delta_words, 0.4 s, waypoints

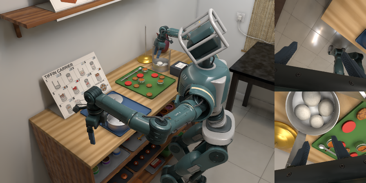R 130 923 1833, -27 96 -7, 28 1 -96, 55. L -197 808 843, -1 100 0, 30 1 95, 110. Base. Camera 1050, -1 57 82, 100 3 0

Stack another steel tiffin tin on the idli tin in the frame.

R left 30 up 17 near 79 tipaway 5 ccw 17 tipright 1 close 33 L right 0 B500500500
